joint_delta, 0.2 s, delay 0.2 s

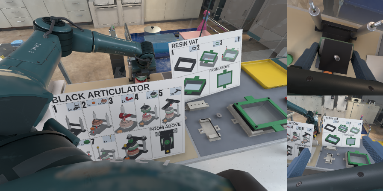R joints -49 48 81 144 -47 55 -54, 289 -279 1264, 67 72 -18, 73 -59 35, 110. L joints 87 48 -110 82 -118 66 92, 578 373 939, 31 33 -89, 73 -69 0, 69. Torso joints 482. Base. Head 33 47. Camera 96 44 1409, 57 37 -74, 55 -84 0

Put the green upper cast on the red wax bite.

R500500500500500501500500 L500500500500500500500513 B500500500 E499500
